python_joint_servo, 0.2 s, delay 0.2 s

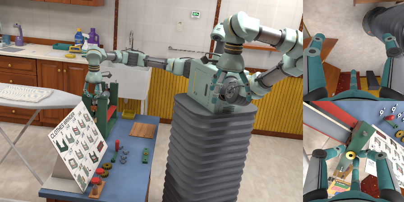R joints 92 41 -81 72 -138 128 103, 584 -326 273, -2 -3 -100, 47 88 -4, 28, tips 0 -31 146, 11 14 141, -10 14 141. L joints 14 130 13 108 -87 125 -112, 272 409 528, 0 0 -100, 0 -100 0, 142, tips 0 82 147, 71 -41 147, -71 -41 147. Torso joints 427. Base. Camera 898 1199 840, -38 -86 -35, -92 37 9
right.servo_j([1.597, 0.715, -1.410, 1.257, -2.417, 2.228, 1.798])
right.gripper.move(0.028)
right.move_thumb(0.000, -0.031, 0.146)
right.move_index(0.011, 0.014, 0.141)
right.move_middle(-0.010, 0.014, 0.141)
left.servo_j([0.247, 2.273, 0.220, 1.886, -1.518, 2.188, -1.954])
left.gripper.move(0.142)
left.move_thumb(0.000, 0.082, 0.147)
left.move_index(0.071, -0.041, 0.147)
left.move_middle(-0.071, -0.041, 0.147)
torso.move(0.427)
base.move(0.000, 0.000, 0.000)

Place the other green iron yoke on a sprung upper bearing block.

right.servo_j([1.600, 0.717, -1.410, 1.259, -2.416, 2.230, 1.797])
right.gripper.move(0.058)
right.move_thumb(0.000, -0.039, 0.147)
right.move_index(0.031, 0.019, 0.146)
right.move_middle(-0.031, 0.019, 0.146)
